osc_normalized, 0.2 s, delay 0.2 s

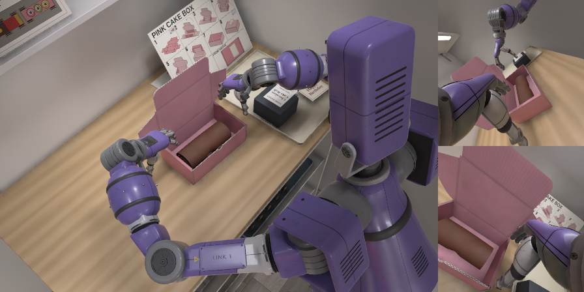R 567 -115 157, 0 0 -100, 100 0 0, 88, tips 15 -5 124, 21 99 125, 4 98 125, -13 99 122. L 572 189 166, 16 -17 -97, -11 98 -19, 96, tips 15 12 123, 21 -106 124, 4 -106 125, -12 -107 121. Base. Camera -63 572 1178, 43 -42 -80, -72 -70 -2

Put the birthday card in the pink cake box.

[-0.072, -0.277, -0.014, 0.000, 0.006, -0.018, -0.85, 0.000, 0.000, 0.000, 0.000, 0.000, 0.000, 0.000, 0.000, 0.000, 0.000, 0.000, 0.000, 0.000, 0.000, 0.000, 0.000, 0.000, 0.000, -1.00, 0.000, 0.000, 0.000, 0.000, 0.000, 0.000, 0.000, 0.000, 0.000, 0.000, 0.000, 0.000, 0.000, 0.000, 0.000]
